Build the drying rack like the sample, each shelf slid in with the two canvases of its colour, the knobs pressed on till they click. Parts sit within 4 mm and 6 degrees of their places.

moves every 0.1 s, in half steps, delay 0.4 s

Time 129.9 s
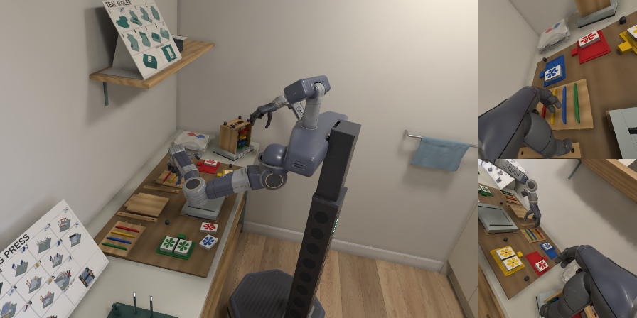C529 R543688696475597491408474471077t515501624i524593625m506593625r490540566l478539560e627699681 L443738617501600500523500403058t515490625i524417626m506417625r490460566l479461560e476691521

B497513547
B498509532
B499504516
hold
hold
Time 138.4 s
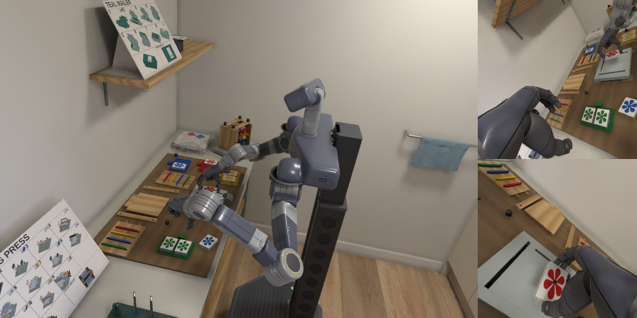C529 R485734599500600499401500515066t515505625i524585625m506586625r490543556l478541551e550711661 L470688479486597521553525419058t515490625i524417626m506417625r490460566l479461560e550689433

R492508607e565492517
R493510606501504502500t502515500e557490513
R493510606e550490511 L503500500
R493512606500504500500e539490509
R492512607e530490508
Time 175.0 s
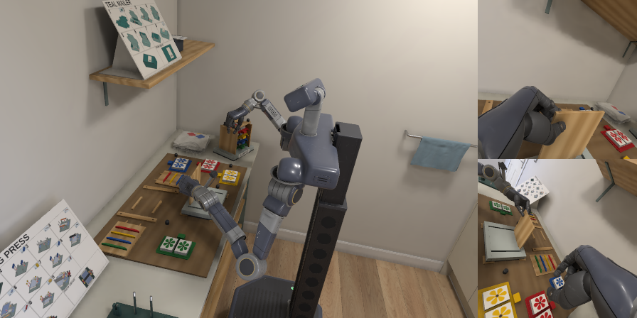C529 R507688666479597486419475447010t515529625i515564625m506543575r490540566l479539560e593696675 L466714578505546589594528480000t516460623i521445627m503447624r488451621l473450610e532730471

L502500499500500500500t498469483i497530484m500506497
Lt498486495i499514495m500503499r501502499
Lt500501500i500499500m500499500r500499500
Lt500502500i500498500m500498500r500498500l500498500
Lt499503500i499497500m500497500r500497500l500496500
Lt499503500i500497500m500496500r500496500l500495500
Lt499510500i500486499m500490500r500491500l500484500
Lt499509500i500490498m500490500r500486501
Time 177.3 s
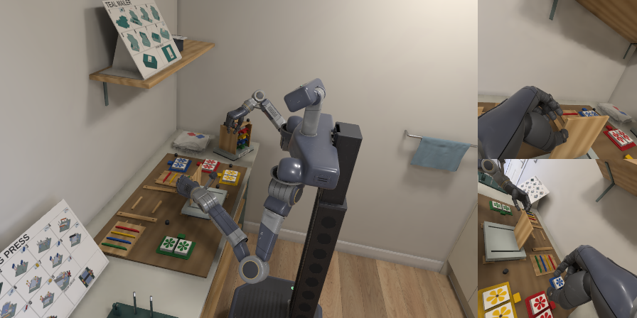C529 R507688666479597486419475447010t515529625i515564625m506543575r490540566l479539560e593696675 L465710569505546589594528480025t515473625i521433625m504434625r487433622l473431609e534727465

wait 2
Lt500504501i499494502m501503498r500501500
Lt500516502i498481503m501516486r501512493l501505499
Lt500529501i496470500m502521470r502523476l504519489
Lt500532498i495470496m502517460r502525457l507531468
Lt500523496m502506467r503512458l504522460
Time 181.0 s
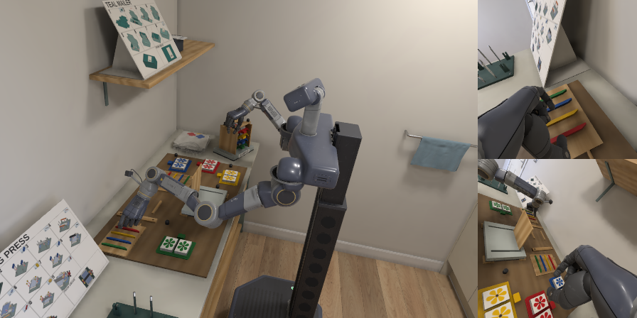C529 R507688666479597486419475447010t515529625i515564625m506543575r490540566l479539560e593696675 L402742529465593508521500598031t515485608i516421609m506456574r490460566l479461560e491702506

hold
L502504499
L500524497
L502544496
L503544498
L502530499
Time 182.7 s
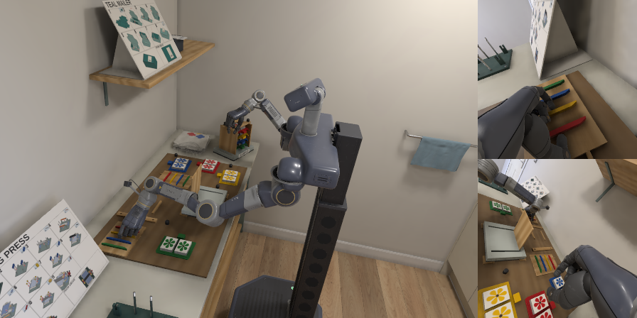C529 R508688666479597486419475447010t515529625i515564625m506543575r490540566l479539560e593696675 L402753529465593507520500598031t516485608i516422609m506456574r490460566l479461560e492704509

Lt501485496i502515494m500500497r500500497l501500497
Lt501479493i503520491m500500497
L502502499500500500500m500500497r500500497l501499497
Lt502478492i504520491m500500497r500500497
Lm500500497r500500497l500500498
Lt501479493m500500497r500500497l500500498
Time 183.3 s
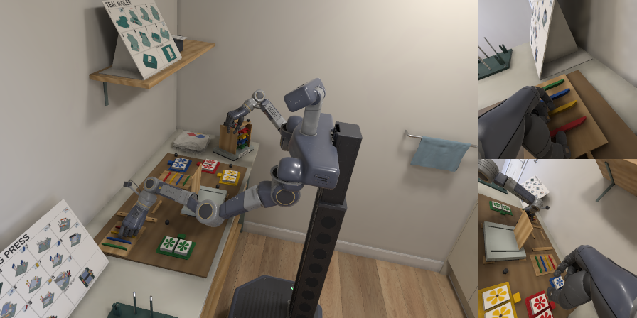C529 R507688666479597486419475447010t515529625i515564625m506543575r490540566l479539560e593696675 L402754528465593507520500598024t517480606i517426607m506456572r490460565l479461558e492704509

hold
Li502521491m500500497r500499497l500499498
L500498497
L502488496m500500497r500499498l500499498
L503472498
L502454499t501483494i503517493m500499498r500499498l500499498
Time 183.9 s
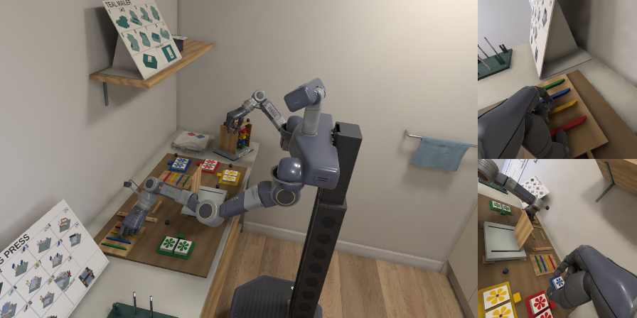C529 R508688666479597486419475447010t515529625i515564625m506543575r490540566l479539560e593696675 L402754528465593507520500598023t518479607i518426608m506456567r490460560l479460554e492704509

L503448498t500488496i502513495m500499498
L503464498t500489496e493484493
Lt501486496i503514495r499499499
L500498497t501484495i503516494
Lt501482494i503518492
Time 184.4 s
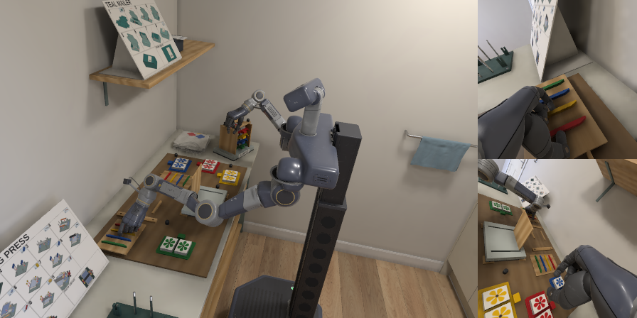C529 R507688666479597486419475447010t515529625i515564625m506543575r490540566l479539560e593696675 L402747528465593507520500598024t517480607i516426608m506456563r490458556l478458551e491703507

Lt502480493i503520491m500500501r500499500
Lt502479492i503521490
L506486501497506500500
L510466507493516500500i504521491
L518446514486528501500
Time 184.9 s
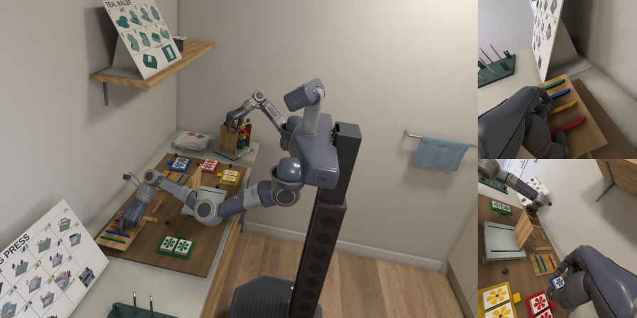C529 R507688666479597486419475447010t515529625i515564625m506543575r490540566l479539560e593696675 L402744528465593507520500598024t516480607i517426608m506455562r490458555l478458550e491702507

L527432520481540501500
L532428526478550501500
L534430530476554500500e501496460
L535434531474554499500e497490462
L536438533477554499500e498488467
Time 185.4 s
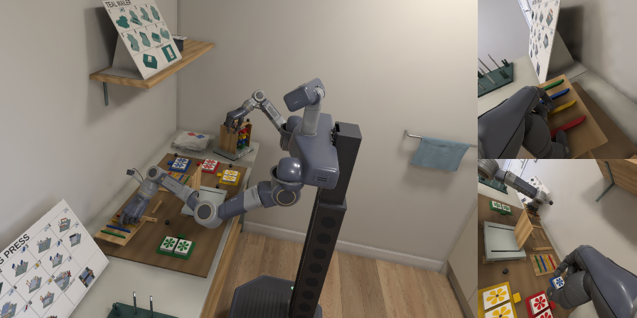C529 R507688666479597486419475447010t515529625i515564625m506543575r490540566l479539560e593696675 L405736531466594506536507593024t517480607i517426608m506455563r490457556l478458550e491703501

L539440536477554499500e498486470
L542440541479554498500e496482474
L546442543479556498500e494478477
L550440545480556497500e493474480
L555442552484554495500e490472490
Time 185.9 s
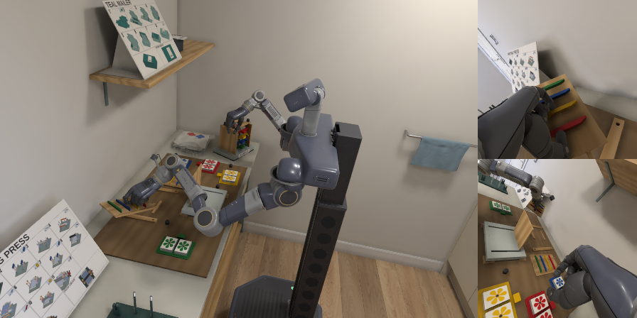C529 R507688666479597486419475447010t515529625i515564625m506543575r490540566l479539560e593696675 L414718540468595501576525561024t517480607i517426608m506455563r490457556l478458550e491701491

L560440558485554493500e487468499
L566442563489552491500e484466512
L570444565495544486500e483466525
L570448565503534483500e483468537
L569450568508524480500e484470549
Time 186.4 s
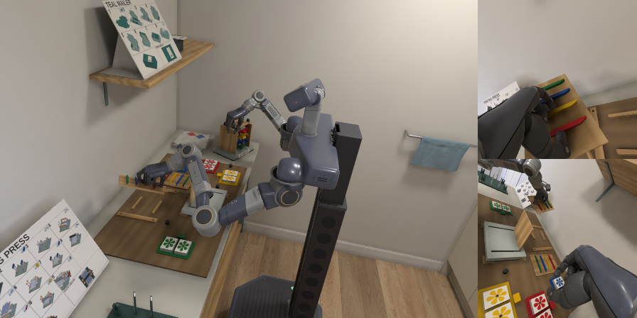C529 R507688666479597486419475447010t515529625i515564625m506543575r490540566l479539560e593696675 L426704552471596500594529515024t517480607i517426608m506455563r490457556l478458550e490695487

L571456570514510475500e486474562
L572460569520498470500e491478569
L571468567525488467500e496488570
L569474564529478464500e498484558
L562478559530470463500e497472540
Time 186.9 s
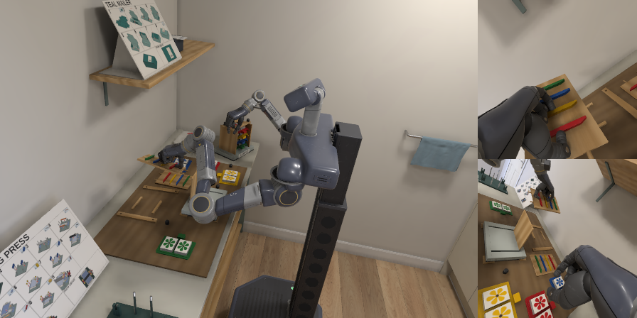C529 R507688666479597486419475447010t515529625i515564625m506543575r490540566l479539560e593696675 L445690570484599506596517478024t517480607i517426608m506455563r490457556l478458550e485686495

L555482549530464463500e495464521
L549488541530462463500e496466508
L547492538530460466500e496468498
L543494535528460467500e496470495
L540496531527458466500e498482501
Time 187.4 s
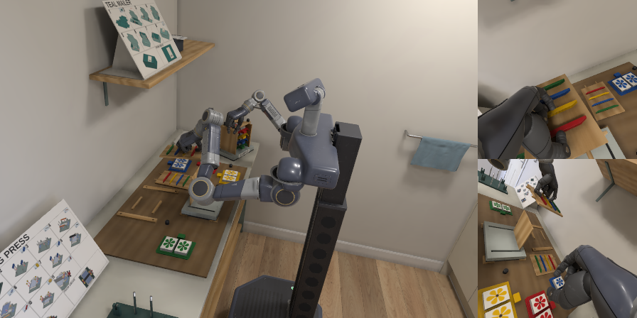C529 R507688666479597486419475447010t515529625i515564625m506543575r490540566l479539560e593696675 L466681592515593533599486495024t517480607i517426608m506455563r490457556l478458550e483678512

L538498529527458466500
L538500529528458467500
L536500526526458468500
L535502524525458467500
L535502524527458466500
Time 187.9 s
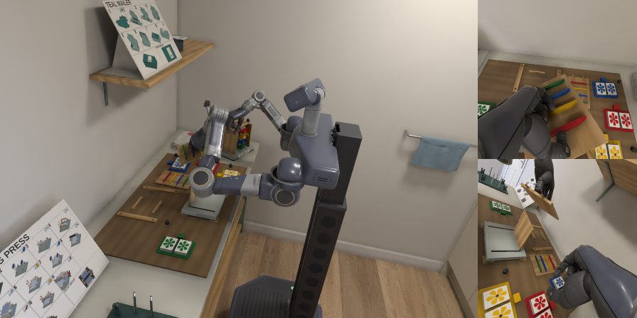C529 R507688666479597486419475447010t515529625i515564625m506543575r490540566l479539560e593696675 L478680603523574563585453523024t517479607i517426608m506455563r490457556l478458550e483673514

L533504525528458467500e511534519
L531504522525462470500
L527504517520466473500
L526502516520470476500e538566556
L526508518521468475500e588618601
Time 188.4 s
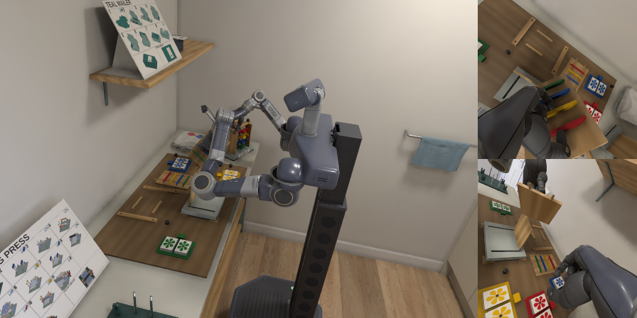C529 R507688666479597486419475447010t515529625i515564625m506543575r490540566l479539560e593696675 L486679611514551585557426535024t517479607i517426608m506455563r490457556l478458550e485682520

L528522522522464472500e631632620
L523552515515468477500e635614580
L512588503508482487500e596596509
L501602494
L493596490
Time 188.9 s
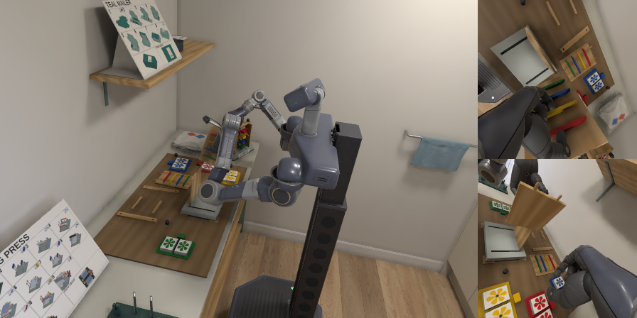C529 R507688666479597486419475447010t515529625i515564625m506543575r490540566l479539560e593696675 L492680618496530595524408530024t517479607i517426608m506455563r490457556l478458550e495699533

L490576490
L487552489
L487528489
hold
hold
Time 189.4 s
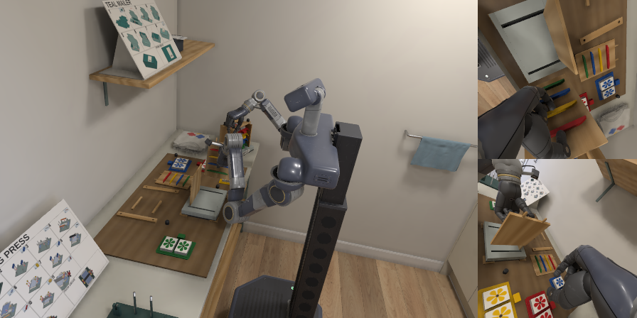C529 R507688666479597486419475447010t515529625i515564625m506543575r490540566l479539560e592696675 L494702620484524596509404526024t517479607i517426608m506455563r490457556l478458550e519724536

hold
L491516484504500505500
L482532471507502510500
L487530475
L497520490
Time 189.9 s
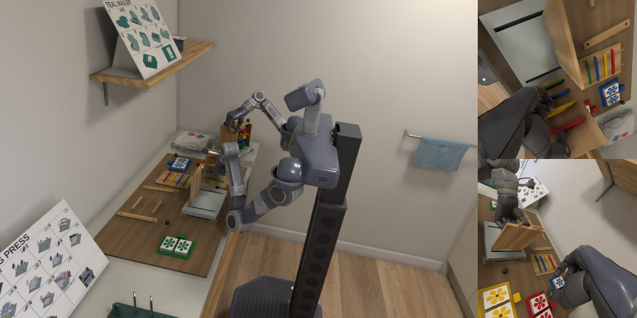C529 R507688666479597486419475447010t515529625i515564625m506543575r490540566l479539560e593696675 L491709618485524596509404526024t517479607i517426608m506455563r490457556l478458550e522728531

L503512500
L504508502
L506504501
L505502496504500499500
L504502485515500497500
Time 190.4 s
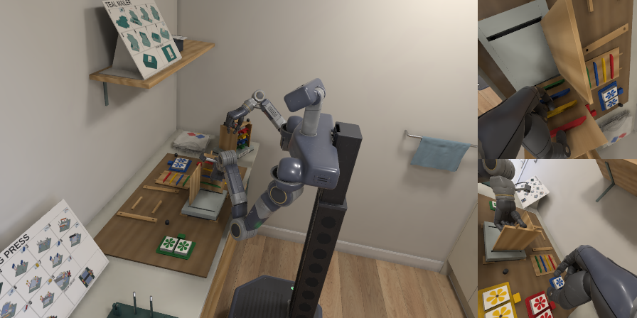C529 R507688666479597486419475447010t515529625i515564625m506543575r490540566l479539560e593696675 L488715614485520597513403522024t517479607i517426608m506455563r490457556l478458550e527733525

L500502473524500495500
L498506467524500495500
L498506470522500496500
L498504477518500497500
L498504484512500496500
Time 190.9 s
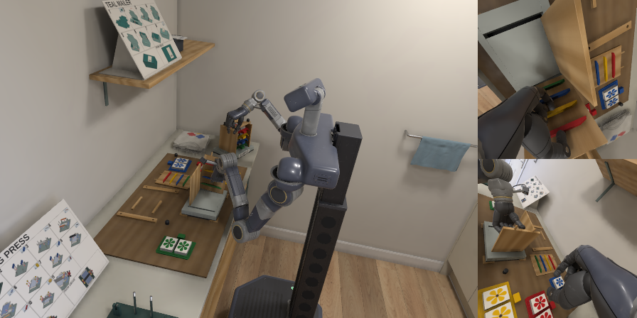C529 R507688666479597486419475447010t515529625i515564625m506543575r490540566l479539560e593696675 L489717614485516598512402518024t517480607i517426608m506455563r490457556l478458550e530735522

L496506491505500494500
L493506497500500493500
L496502501498500494500
L499500498
hold
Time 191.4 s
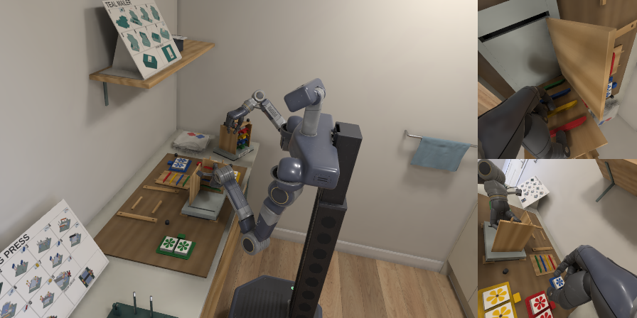C529 R507688666479597486419475447010t515529625i515564625m506543575r490540566l479539560e593696675 L488718608485499599508400500024t517479607i517426608m506455563r490457556l478458550e539740514

hold
L499504498500500497500
L497508500498500494500
L494510499498500494500
L494510499499500496500
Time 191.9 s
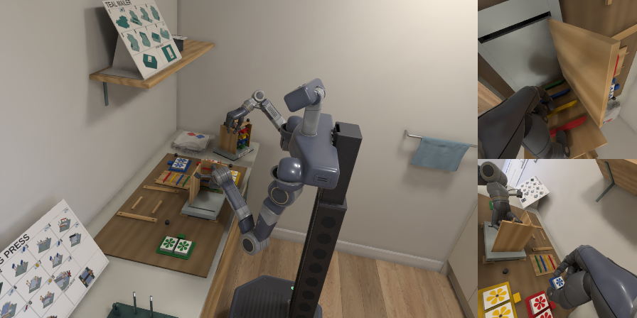C529 R507688666479597486419475447010t515529625i515564625m506543575r490540566l479539560e593696675 L487719608485499599504400500024t517479607i517426608m506455563r490457556l478458550e538739514

L496508498
L499504498
hold
hold
hold
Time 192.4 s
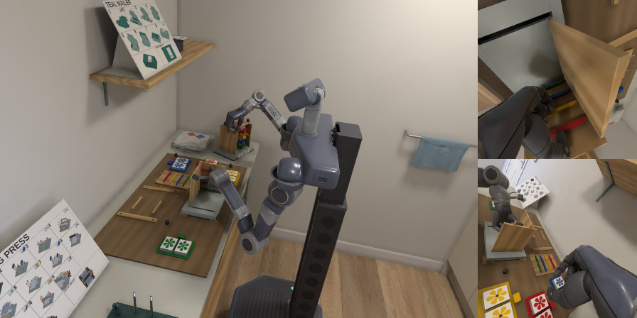C529 R507688666479597486419475447010t515529625i515564625m506543575r490540566l479539560e593696675 L485722608485501599500400501024t517479607i517426608m506455563r490457556l478458550e538739515

L503500498t500489497i501512496
Lt499500500i500501500
Lt500502500i500499500
Lt500503500i500497500
Lt498503500i500496500
Lt499505502i499495502m500501503r500501502l500501501
Lm500500506r500503503l501502505
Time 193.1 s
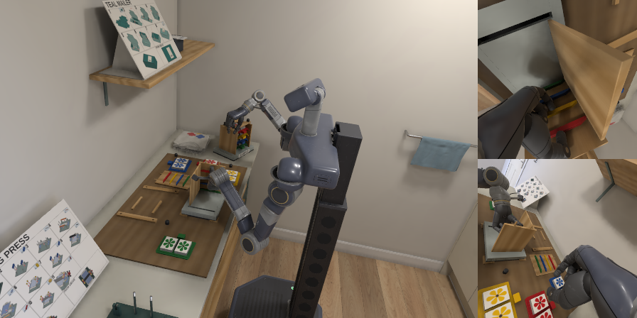C529 R507688666479597486419475447010t515529625i515564625m506543575r490540566l479539560e593696675 L485722608485501599500400501026t517481607i517425608m506455563r490457556l478458550e538739514

Lt500502501m500500506r500501505l500501504
Li499499500m500500506r500501503l500500504
Lm500501505r500499504l501501504
Li499499500m500501504r500499504
Ll501501503
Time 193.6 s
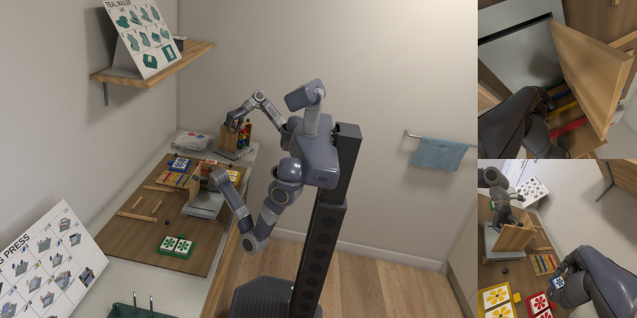C529 R507688666479597486419475447010t515529625i515564625m506543575r490540566l479539560e593696675 L485722608485501599500400501033t516486609i516420610m506456567r490459558l478460553e538739514

Li499500500m500500501r500500502
Rt500499500i500502501
Rt500491502i499512503 Lr500501501
Rt500478502i499525502
Rt500466499i500532498 Lr500501501
Rt501472497i501522497
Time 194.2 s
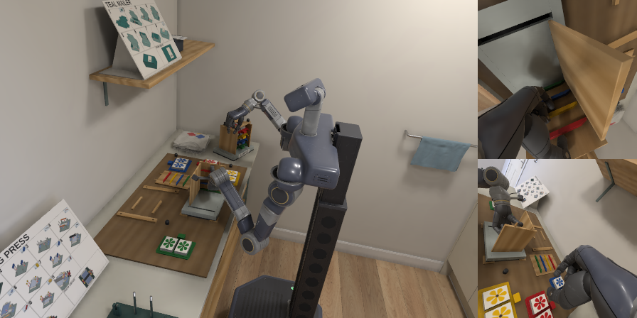C529 R507688666479597486419475447010t515529625i515564625m506543575r490540566l479539560e593696675 L485722608485501599500400501033t516486609i515419610m506457574r490458564l479461559e538739514

Rt500483497i501516496 Li499501499
Rt500490498
Ri500505499
hold
hold
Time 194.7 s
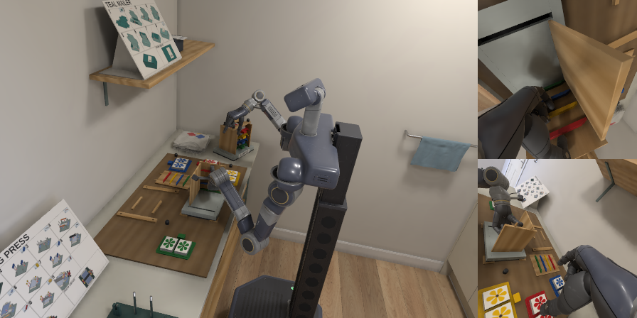C529 R507688666479597486419475447058t515497625i515597626m506543575r490540566l479539560e593696675 L485722608485501599500400501033t516486609i515420610m506457574r490459566l479461559e538739514

hold
R486512491497504500500t500508502i500492502 L502496486
R469526481495510496500t500512502i500489502 L504494472
R452542471493518493500t500514501i500488501 L506492461i500501500
R437554464490522490500t500511496i500489494e476518495 L509490454
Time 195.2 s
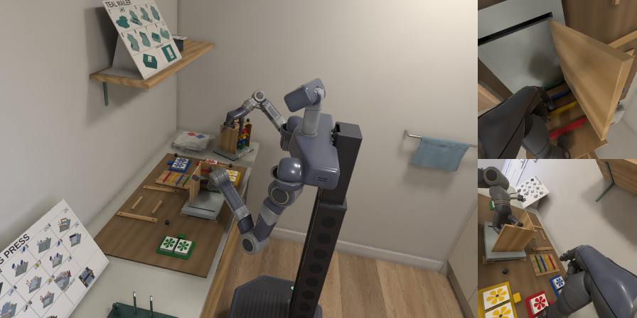C529 R507688666479597486419475447072t515487623i515606624m506543575r490540566l479539560e593696675 L485722608485501599500400501033t516486609i515420609m506457574r490460566l479461559e538739514

R429560460489526488500t500509492i500490490 L518480450497502502500
R426562460489528488500t500511485i500490484 L524468448489506505500
R426562460490528490500t501511494i500496501m500500499r500500499l500500499 L516468447474514512500
R426564460490528490500t500516497i501485497m500500497r500500497l500500498 L499474444461522518500
R425564461489528488500t499501496i500498496m499500500r499500500l501500500e452514495 L489476444455526520500e412470519
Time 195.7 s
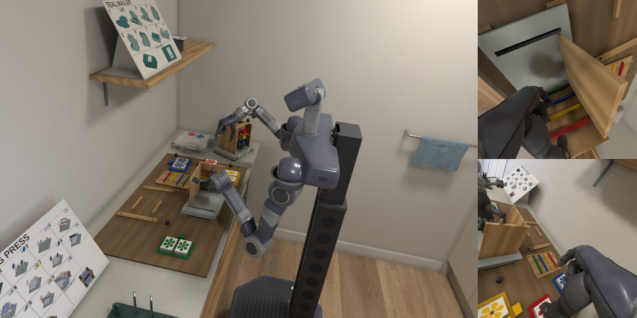C529 R495699660483597481411477461046t516505623i515587622m506543575r490540566l479539560e589700674 L487720600485501599500400501032t516486609i516421609m506457574r490460566l479461559e541740512

R427562461489526488500t500507494i501491494m500500499r500500499l501500499e451510494 L488476447455524520500e404462501
R441550466491522491500t501516492i502486494m500500497r500500497l500500498e457510492 L491480457464520519500e399452462
R456538473494518495500t503522492i504479492r500500497l500500497 L494484465472516516500e401446431
R462532478496516495500t500491498i499509497m500500502r500500502l500500502 L495490466474514512500e413438427
R458536476495516494500t499480503i497519502m500500502r500500502l500500502 L494488465472516513500e418426431
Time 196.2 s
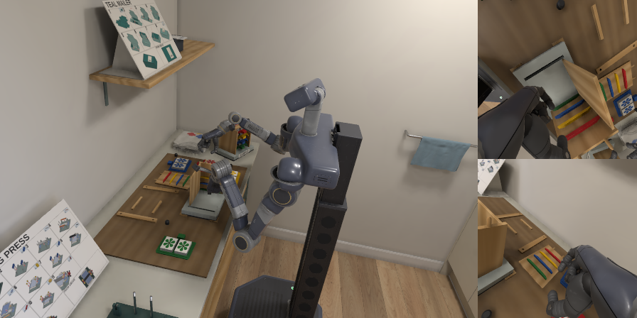C529 R475717649489596475402485487024t515520611i516574612m506543573r490540565l479539559e577705673 L489714585499529596516406529032t516486609i516421609m506457574r490460566l479461559e530736514

R443548470491520491500m500500502r500500502 L493484456466522517500e413402425
R434558464490524490500i499507501m500500502r500500501l500500501 L489480444458526521500e415378423
R438556466491524491500 L487478438456528522500e432370431
R450550472493520493500 L490478438458530523500e453374438
R470540482495512496500 L493476439459532525500e469374444
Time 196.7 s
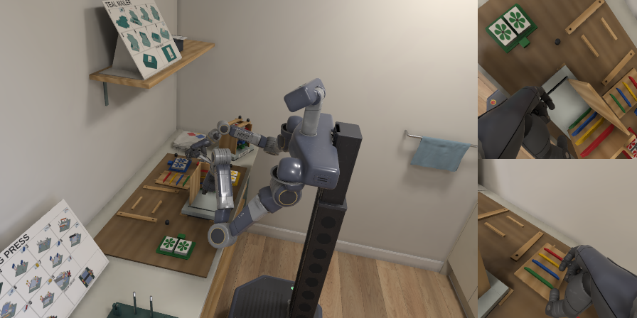C529 R461728642491595470400492504026t516519608i516575609m506543573r490540565l479539559e566707670 L487711575507556583536421550032t516486609i516421609m506457574r490460566l479461559e505721499

R486528491499506498500 L491476437460532527500e485370442
R496514498 L490478435462532525500e501368437
L491478433463534524500e518380443
L491478430466538525500e529418444
L490478428469540525500e538452440
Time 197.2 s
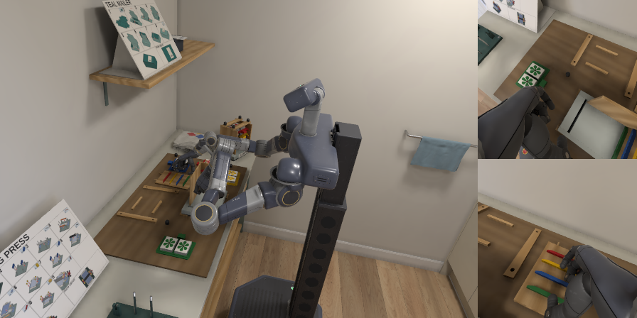C529 R448743635493593465402500521032t516514609i516579609m506543574r490540566l478539560e553710664 L483706555509587548568460561032t516486609i516421609m506457574r490460566l479461559e488680477

L490478425472542526500e552468428
L491478423473544524500
L490478421478546524500
L491480420481548521500
L491482420484550519500e643542401
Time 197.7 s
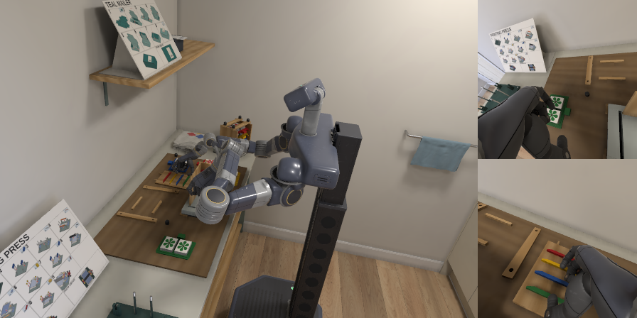C529 R448743635493593465402500521032t516514609i516579609m506543574r490540566l478539560e553710664 L480702537499598519590492542032t516486609i516421609m506457574r490460566l479461559e494661464

L491480420486552518500
L490480418489554515500
L488480419492554513500
L488480422495554511500
L488480425497554507500e566580509
